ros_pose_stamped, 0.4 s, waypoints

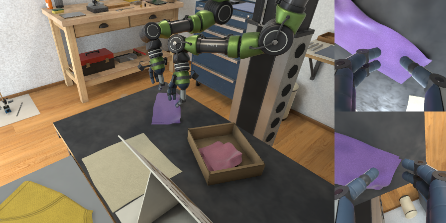R 355 -218 83, -12 -21 -97, -8 -97 22, 37, tips 0 -28 146, 12 27 147, -12 27 147. L 346 -79 64, 11 -18 -98, 8 98 -17, 30, tips 0 24 146, 12 -23 147, -12 -23 147. Base. Camera 826 645 617, -43 -70 -58, -86 51 1
right_pose: {position: {x: 0.3554, y: -0.2175, z: 0.0827}, orientation: {x: 0.991, y: -0.046, z: -0.056, w: 0.109}}
right_gripper: {position: 0.0372}
right_thumb: {thumb_x: 0.0000, thumb_y: -0.0277, thumb_z: 0.1459}
right_index: {index_x: 0.0115, index_y: 0.0266, index_z: 0.1469}
right_middle: {middle_x: -0.0115, middle_y: 0.0266, middle_z: 0.1468}
left_pose: {position: {x: 0.3464, y: -0.0790, z: 0.0636}, orientation: {x: 0.036, y: 0.994, z: -0.087, w: 0.057}}
left_gripper: {position: 0.0299}
left_thumb: {thumb_x: 0.0000, thumb_y: 0.0241, thumb_z: 0.1460}
left_index: {index_x: 0.0115, index_y: -0.0229, index_z: 0.1468}
left_middle: {middle_x: -0.0115, middle_y: -0.0229, middle_z: 0.1469}
base: {forward: 0.0000, left: 0.0000, turn_left: 0.000}

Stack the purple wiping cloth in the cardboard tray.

right_pose: {position: {x: 0.4232, y: -0.2023, z: 0.0854}, orientation: {x: 0.965, y: -0.235, z: -0.103, w: 0.055}}
right_gripper: {position: 0.0415}
right_thumb: {thumb_x: 0.0000, thumb_y: -0.0314, thumb_z: 0.1459}
right_index: {index_x: 0.0115, index_y: 0.0302, index_z: 0.1470}
right_middle: {middle_x: -0.0115, middle_y: 0.0302, middle_z: 0.1468}
left_pose: {position: {x: 0.3366, y: -0.1011, z: 0.0500}, orientation: {x: 0.229, y: 0.972, z: -0.046, w: 0.023}}
left_gripper: {position: 0.0320}
left_thumb: {thumb_x: 0.0000, thumb_y: 0.0247, thumb_z: 0.1460}
left_index: {index_x: 0.0115, index_y: -0.0243, index_z: 0.1469}
left_middle: {middle_x: -0.0115, middle_y: -0.0238, middle_z: 0.1469}
base: {forward: -0.0002, left: 0.0000, turn_left: 0.000}
